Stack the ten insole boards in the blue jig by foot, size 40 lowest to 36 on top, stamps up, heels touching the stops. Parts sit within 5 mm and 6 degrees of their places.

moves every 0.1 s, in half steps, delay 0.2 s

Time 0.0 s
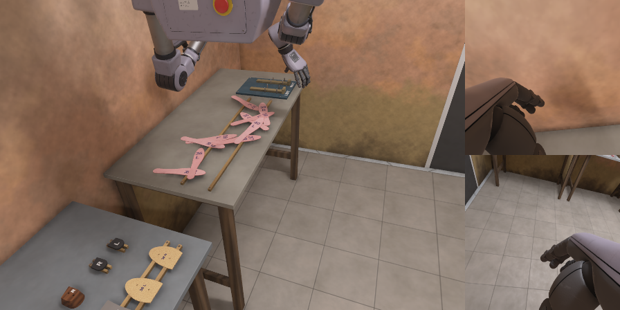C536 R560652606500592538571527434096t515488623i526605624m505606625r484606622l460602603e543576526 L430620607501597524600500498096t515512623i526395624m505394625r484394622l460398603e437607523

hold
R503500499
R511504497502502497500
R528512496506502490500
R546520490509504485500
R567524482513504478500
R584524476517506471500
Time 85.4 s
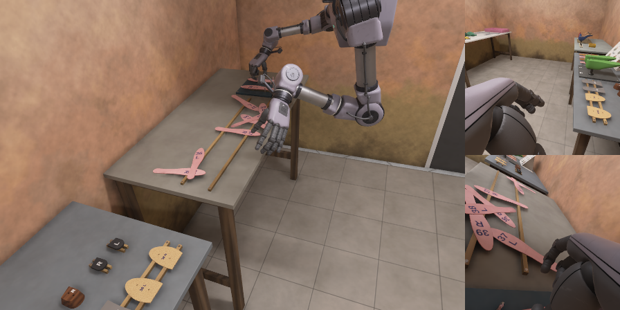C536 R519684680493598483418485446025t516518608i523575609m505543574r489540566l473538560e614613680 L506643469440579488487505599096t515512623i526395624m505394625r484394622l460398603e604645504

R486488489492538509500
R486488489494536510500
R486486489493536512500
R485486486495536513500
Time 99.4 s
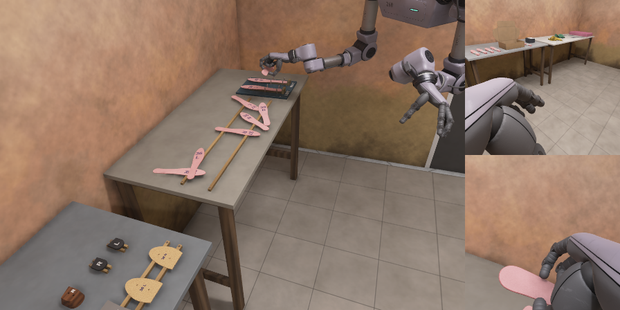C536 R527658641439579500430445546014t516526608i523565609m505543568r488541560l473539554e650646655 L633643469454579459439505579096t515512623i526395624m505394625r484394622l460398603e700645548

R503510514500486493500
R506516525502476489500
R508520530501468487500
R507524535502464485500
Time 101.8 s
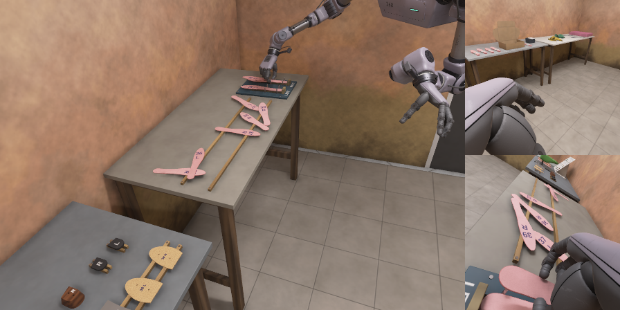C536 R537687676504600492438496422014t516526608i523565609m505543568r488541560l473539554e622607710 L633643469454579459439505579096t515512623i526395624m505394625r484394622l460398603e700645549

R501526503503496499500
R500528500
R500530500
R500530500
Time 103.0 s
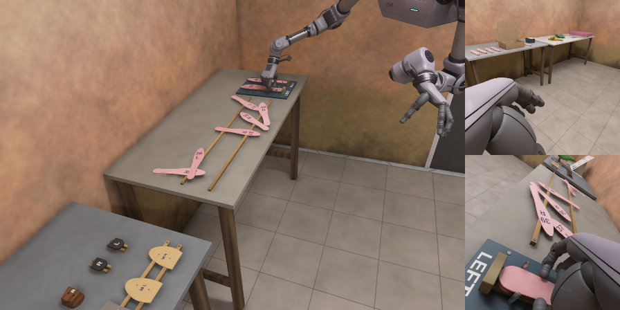C536 R539699677505600497444500417013t515526608i523565609m505543568r488541560l473539554e621618701 L633643469454579459439505579096t515512623i526395624m505394625r484394622l460398603e700645549

Rt500501499i500499500
Rt500499500i500499500
Ri500501500
hold
Rt500499500i500502500
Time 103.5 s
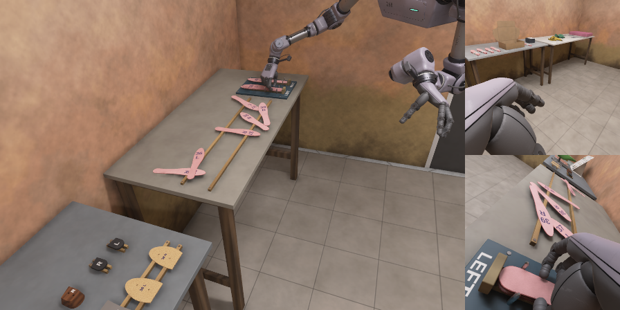C536 R539699677505600497444500417014t515526608i523565609m505543568r488541560l473539554e621618701 L633643469454579459439505579096t515512623i526395624m505394625r484394622l460398603e700645549

Rt500498500i500502500
Rt500495500i500506500m500500501r500500501l500500501
Rt500492501i501509500m500500503r500499503l500499503
Rt501492500i501509500m500500505r500499505l500499504
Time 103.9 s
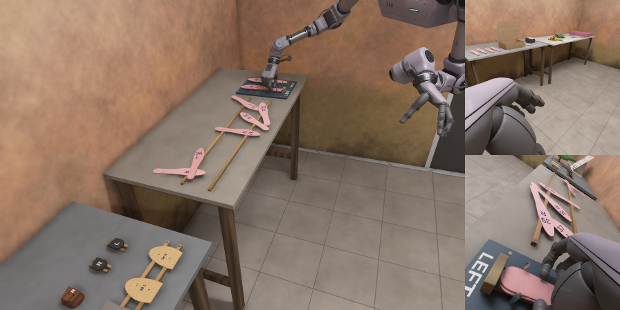C536 R539700677505600497444500417017t515524608i523568609m505543568r488541560l473539554e622618701 L633643469454579459439505579096t515512623i526395624m505394625r484394622l460398603e700645549

hold
Rm500500503r500500503
Rl500500501
R500498500m500500501r500500501
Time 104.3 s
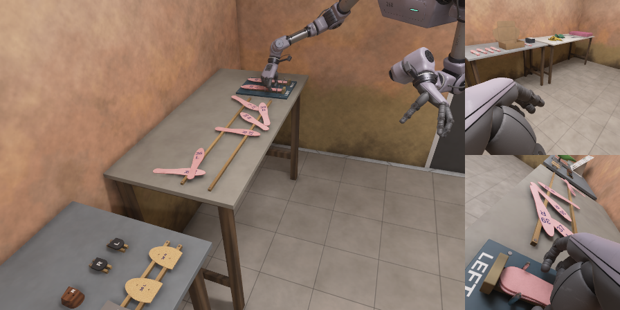C536 R539699677505600497444500417030t516515608i524577609m505543573r489540565l473538558e622618701 L633643469454579459439505579096t515512623i526395624m505394625r484394622l460398603e700645549

R500494500
R500478500
R498458499
R494444494497504505500
R488440486496510511500
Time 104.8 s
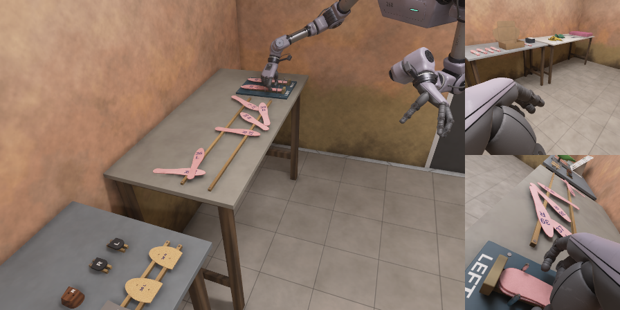C536 R539698677505600497444500417030t516515608i524578609m505543574r489540566l473538559e622617703 L633643469454579459439505579096t515512623i526395624m505394625r484394622l460398603e700645549

R480448474493516519500
R472458462492522525500
R468466455491524530500
R469470454490524532500
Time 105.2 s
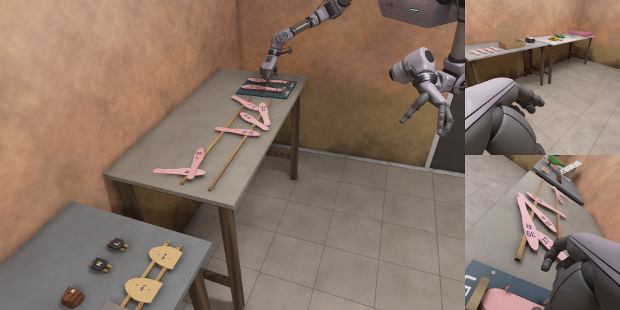C536 R535685673495600494438492422030t516515608i524578609m505543574r489540566l473538559e625606711 L633643469454579459439505579096t515512623i526395624m505394625r484394622l460398603e700645549

R471470455492524533500
R469470454495526532500
R469470454497526533500
R468468453497526533500
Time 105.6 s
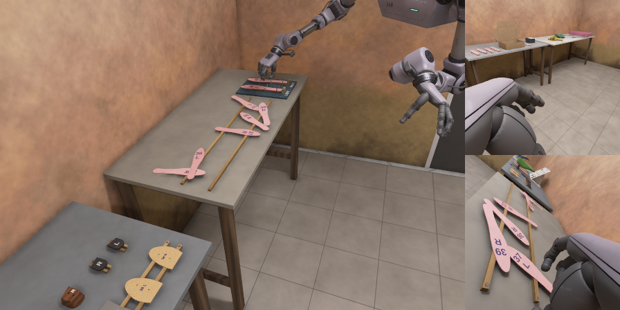C536 R529679665475596491430475434030t516515608i524578609m505543574r489540566l473538559e630611709 L633643470454579459439505579096t515512623i526395624m505394625r484394622l460398603e700645549

R467470454499526532500
R465472453501526533500
R473482451502526524500
R483498450502526508500
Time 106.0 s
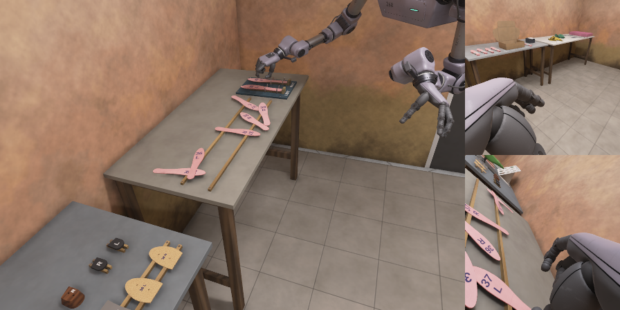C536 R520671654450587497426455449030t516515608i524578609m505543574r489540566l473538559e639631690 L633643469454579459439506579096t515512623i526395624m505394625r484394622l460398603e700645549

R490514450500526493500
R497528451496526479500
R504538451492524470500
R507540453491522469500
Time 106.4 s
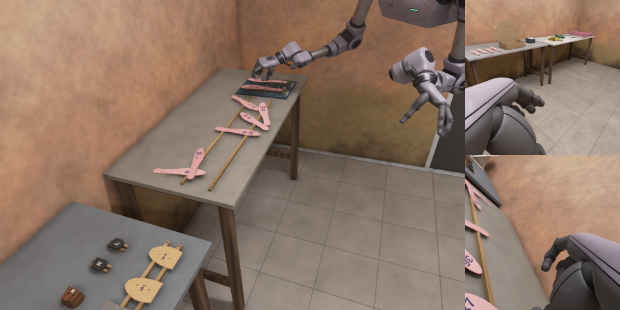C536 R517670646446584506421452461030t516515608i524578609m505543574r489540566l473538559e640640675 L633643469454579459439506579096t515512623i526395624m505394625r484394622l460398603e700645549

R507540453489524468500
R507538453489524468500
R505538452488524469500
R504540454485524470500
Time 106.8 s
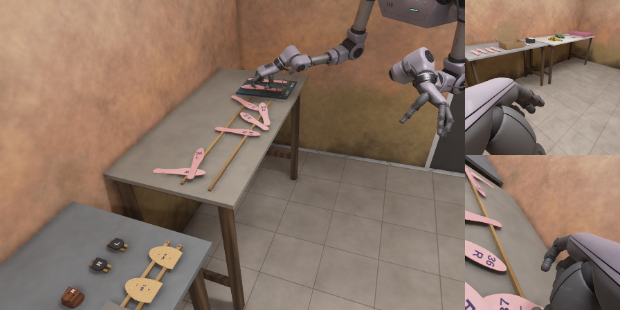C536 R519680635469595507406471481030t516515608i524578609m505543574r489540566l473538559e635646653 L633643469454579459439506579096t515512623i526395624m505394625r484394622l460398603e700645549

R506542455484524472500
R506540455483524471500
R507534462484520476500
R503524472487514483500
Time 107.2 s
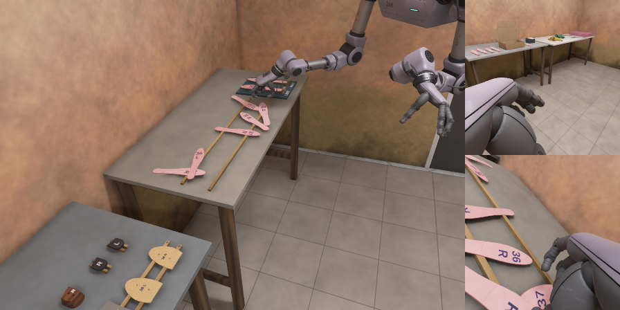C536 R521688626488599501401488498030t516515608i524578609m505543574r489540566l473538559e630646643 L633643469454579459439506579096t515512623i526395624m505394625r484394622l460398603e700645549

R503516483493508489500
hold
hold
hold
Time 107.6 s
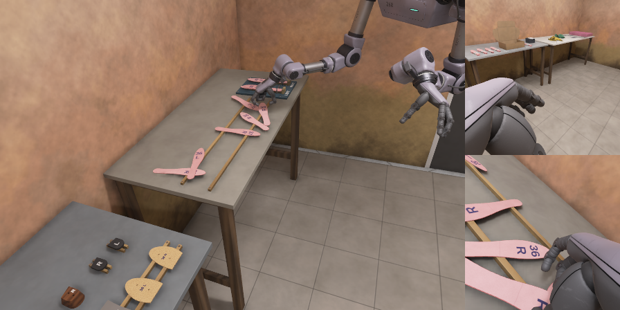C536 R523693619502600492401503510030t516515608i524578609m505543574r489540566l473538559e626645637 L633643469454579459439506579096t515512623i526395624m505394625r484394622l460398603e700645549

R499508502
R499520502502502501500
R499534502
R499542502
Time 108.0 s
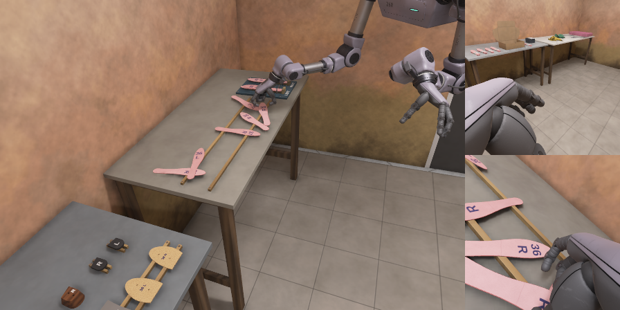C536 R522695619502600493401503510030t516515608i524578609m505543574r489540566l473538559e625645637 L633643469454579459439505579096t515512623i526395624m505394625r484394622l460398603e700645549

R497540501
R497532501
R500522500
R502512501
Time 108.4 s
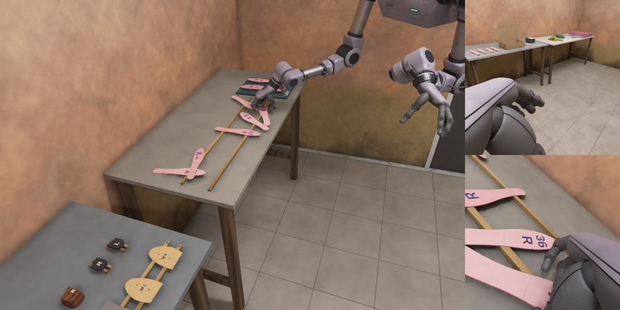C536 R522703619502600493401502511030t516515608i524578609m505543574r489540566l473538559e625645637 L633643469454579459439505579096t515512623i526395624m505394625r484394622l460398603e700645549

R500504500
hold
hold
hold
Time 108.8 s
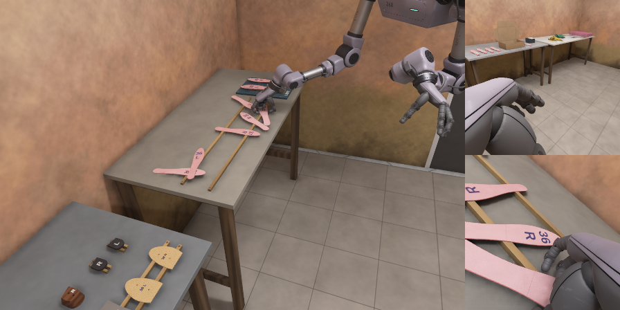C536 R522704619502600493401502511030t516515608i524578609m505543574r489540566l473538559e625645637 L633643469454579459439505579096t515512623i526395624m505394625r484394622l460398603e700645549

hold
R501500498
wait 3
Rt500504500i500496500
Rt500505500i500495500
hold
Rt500505500i500495500
Ri500495500
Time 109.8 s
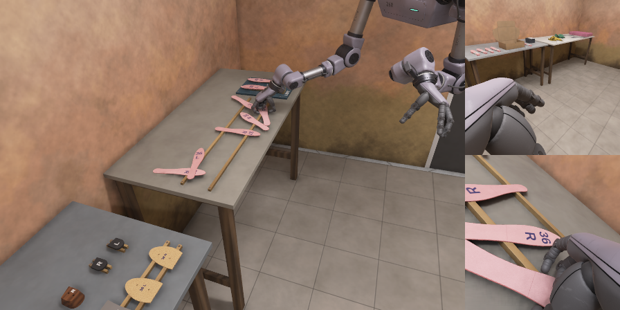C536 R522705619502600493401502511026t516518608i523575609m505543574r489540566l473538559e625645636 L633643469454579459439505579096t515512623i526395624m505394625r484394622l460398603e700645549

hold
Rt500500499i500499499
Rt500502499i500497499m500500498r500500498l500500499
R500498500m500500497r500500497l500500497
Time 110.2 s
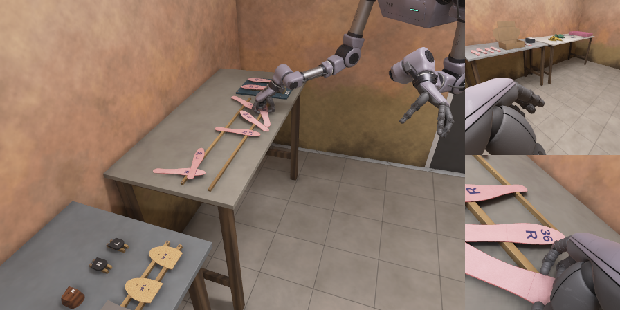C536 R522704619501600493401502511021t516521609i523570610m505543574r489540566l473538559e625645636 L633643469454579459439505579096t515512623i526395624m505394625r484394622l460398603e700645549

R500494500t500504500i500496499m500500497
R500480500i500495499m500500497r500500497
R503460499m500500497r500500497l500500498
R500444500502498501500m500500497l500500498
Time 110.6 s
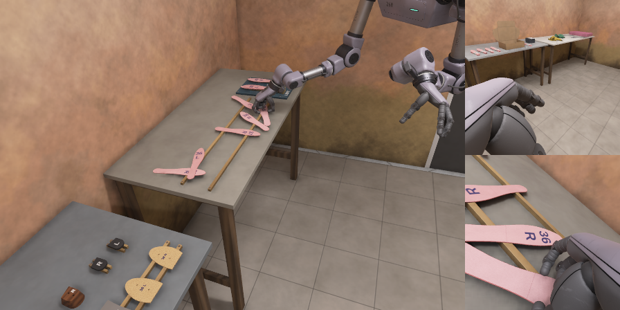C536 R522704619502600493401502511019t515522608i523570609m505543571r489540563l473538556e625645637 L633643469454579459439505579096t515512623i526395624m505394625r484394622l460398603e700645549

R498440499505494503500t501504499m500500497r500501498
R497444501508488510500r500501498l500501498
R497454501511480513500
R497462501513474517500m500501499r500501499
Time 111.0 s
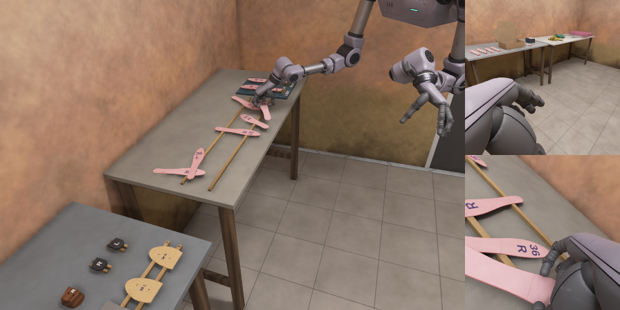C536 R522694619500600495400501509019t515522609i523569610m505543568r489540560l473538555e626645637 L633643469454579459439505579096t515512623i526395624m505394625r484394622l460398603e700645549

R497468501514470520500
R499470502512470523500
R498470503512472523500m500500499
R498468503511472525500
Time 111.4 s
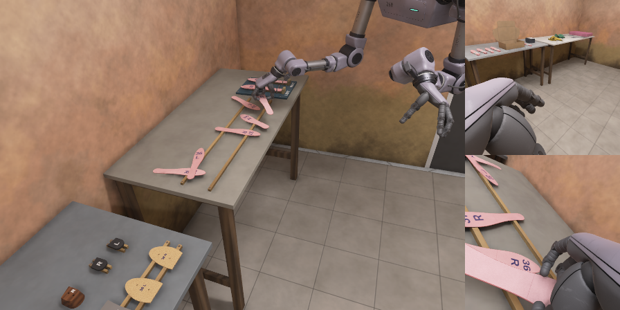C536 R521684620487599503402487488020t516522609i523569610m505544566r488542558l473539553e631646639 L633643469454579459439505579096t515512623i526395624m505394625r484394622l460398603e700645549

R496468502509472524500
R498470503506470525500
R498470503506470525500
R497470505503472525500r500500499l500501499
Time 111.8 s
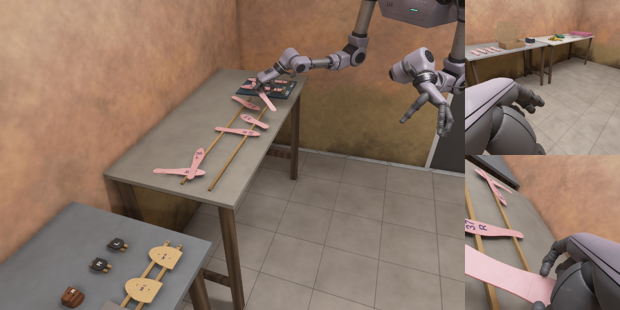C536 R520678620469595506410472467020t516522609i523569610m505544565r488542558l473539553e635647645 L633643469454579459439505579096t515512623i526395624m505394625r484394622l460398603e700645549

R497470505503472525500
R497470505502472524500m500500501r500500501l500500501
R497470505501472526500r500500501l500500501
R497474505498476522500
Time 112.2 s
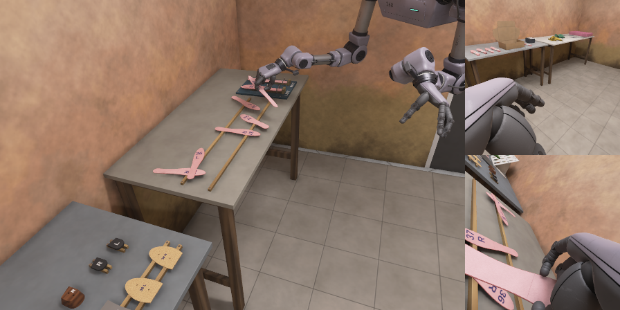C536 R519672621453588502423460451020t516522609i523569610m505544565r488542558l472540552e637646651 L633643469454579459439505579096t515512623i526395624m505394625r484394622l460398603e700645549

R500482504498482515500
R499488502499488509500m500500499r500500499l500500499
hold
hold
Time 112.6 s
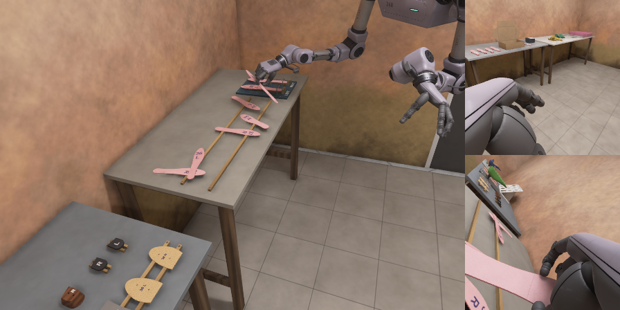C536 R518666622440579492440449438020t516522609i523569610m505544566r488542559l472540553e638644663 L633643469454579459439505579096t515512623i526395624m505394625r484394622l460398603e700645549

hold
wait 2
R500502500
hold
hold
